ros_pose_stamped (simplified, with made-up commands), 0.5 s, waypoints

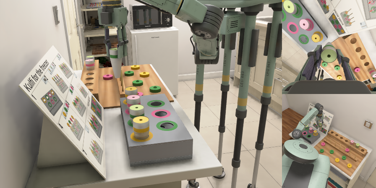R 743 25 1094, 0 -1 -100, 41 -91 0, 42. Base. Camera 1209 808 1296, -54 -75 -37, -80 60 -4
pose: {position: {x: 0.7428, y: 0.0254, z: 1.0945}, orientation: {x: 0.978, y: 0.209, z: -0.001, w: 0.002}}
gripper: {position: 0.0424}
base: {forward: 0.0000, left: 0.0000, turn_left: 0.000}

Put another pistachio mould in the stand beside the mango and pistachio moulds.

pose: {position: {x: 0.7525, y: 0.2184, z: 1.0901}, orientation: {x: 0.975, y: 0.221, z: -0.004, w: -0.002}}
gripper: {position: 0.0377}
